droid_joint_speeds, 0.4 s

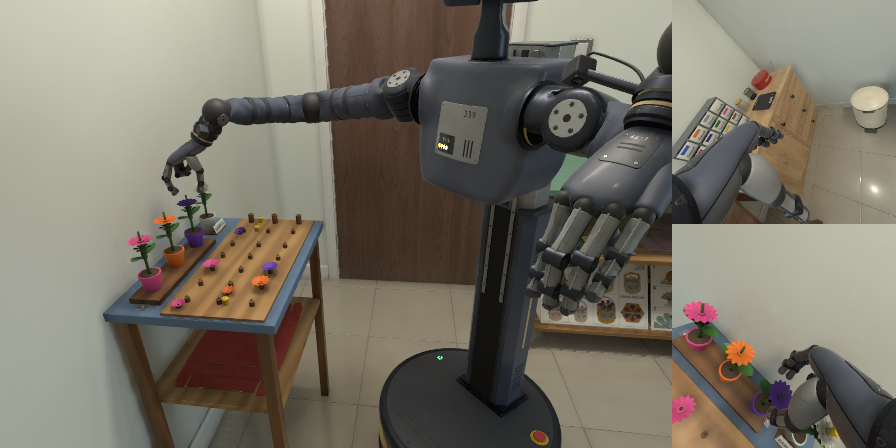R joints 56 72 -49 89 55 -68 44, 584 -520 200, 3 1 -100, 88 -47 2, 49, tips 15 15 124, 24 79 125, 6 79 125, -10 40 66, -22 39 60. L joints 18 74 23 117 78 -100 21, 423 441 360, 0 0 -100, -100 0 0, 96, tips 15 12 123, 21 -106 124, 4 -106 125, -13 -107 122, -28 -104 102. Torso joints 673. Base. Camera 803 624 588, -46 -78 -43, -85 53 -5

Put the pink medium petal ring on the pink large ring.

[-0.13, -0.05, -0.05, 0.09, -0.15, 0.07, 0.18, 0.49, 0.000, 0.000, 0.000, 0.000, 0.000, 0.000, 0.000, 0.000, 0.000, 0.000, 0.000, 0.000, 0.000, 0.000, 0.000, -0.01, -0.01, 0.02, 0.00, 0.00, -0.01, -0.01, 0.00, 0.000, 0.000, 0.000, 0.000, 0.000, 0.000, 0.000, 0.000, 0.000, 0.000, 0.000, 0.000, 0.000, 0.000, 0.000, 0.000, 0.000, 0.000, 0.000]
